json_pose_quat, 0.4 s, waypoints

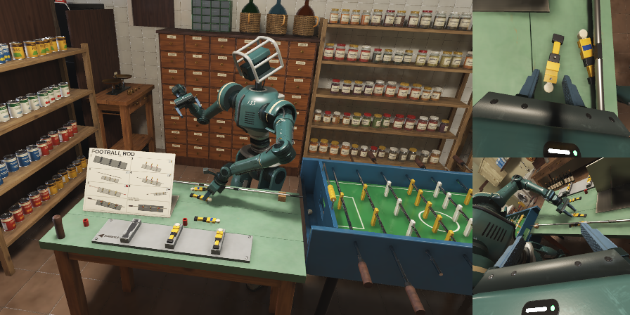R 316 -241 353, 10 93 -36, 89 -25 -38, 110. L 441 135 29, 27 -47 -84, -85 -53 2, 46. Base. Camera 1183 1322 927, -55 -71 -44, -80 60 4
{"right": {"position": [0.316, -0.241, 0.353], "rotation": [0.456, -0.716, -0.412, -0.332], "gripper": 0.110}, "left": {"position": [0.441, 0.135, 0.029], "rotation": [0.144, 0.839, -0.465, 0.244], "gripper": 0.046}, "base": [0.000, 0.000, 0.000]}

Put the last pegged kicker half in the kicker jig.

{"left": {"position": [0.442, 0.135, 0.019], "rotation": [0.144, 0.839, -0.465, 0.245]}}
